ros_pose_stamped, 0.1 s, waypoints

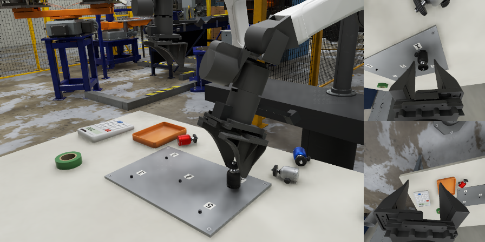R 357 -350 181, 7 -1 -100, 19 98 0, 75. L 554 96 48, 40 -7 -92, 19 98 0, 47. Camera 973 473 354, -57 -75 -34, -78 62 -5
right_pose: {position: {x: 0.3565, y: -0.3503, z: 0.1805}, orientation: {x: 0.094, y: 0.995, z: -0.001, w: 0.034}}
right_gripper: {position: 0.0750}
left_pose: {position: {x: 0.5540, y: 0.0960, z: 0.0485}, orientation: {x: 0.095, y: 0.974, z: -0.018, w: 0.205}}
left_gripper: {position: 0.0469}

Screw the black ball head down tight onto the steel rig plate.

right_pose: {position: {x: 0.3563, y: -0.3502, z: 0.1804}, orientation: {x: 0.092, y: 0.995, z: -0.002, w: 0.032}}
left_pose: {position: {x: 0.5573, y: 0.0893, z: 0.0559}, orientation: {x: -0.176, y: 0.960, z: 0.036, w: 0.216}}
left_gripper: {position: 0.0247}
